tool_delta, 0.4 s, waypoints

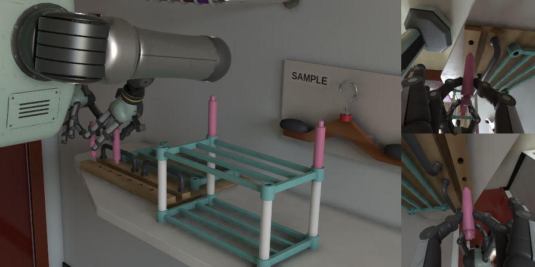R -229 451 1574, -34 85 41, -77 -1 -63, 14, tips 0 -17 143, 23 80 144, 0 14 145, -23 84 143. L -317 467 1672, 37 85 -37, 72 -1 70, 13, tips 0 16 144, 23 -85 142, 0 -15 146, -23 -83 143. Base. Camera 593, 0 27 96, 100 -2 0

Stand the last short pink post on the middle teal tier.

R548505410507500511486t500527486i500498501m500461474r500505497 L430486510495500492487t500473486i500500500m500542472r500505502 B500500500
